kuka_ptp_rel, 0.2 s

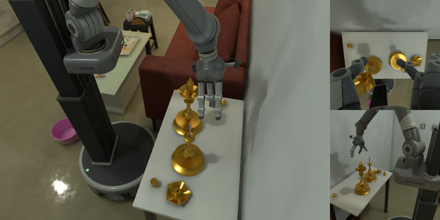R joints 34 26 14 112 -17 33 80, 594 -207 1067, 26 -7 -96, -24 -97 0, 80, tips 0 -60 176, 30 120 161, 0 44 178, -30 121 160. Torso joints 873. Base. Camera 466 -830 1672, -8 66 -74, 100 8 -4

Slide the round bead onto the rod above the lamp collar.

PTP_REL {A1 -5.28, A2 1.17, A3 -1.09, A4 1.48, A5 0.63, A6 -6.64, A7 5.89}
GRIP(67.6)
SET_thumb({thumb_x 0.0, thumb_y 5.0, thumb_z 0.0})
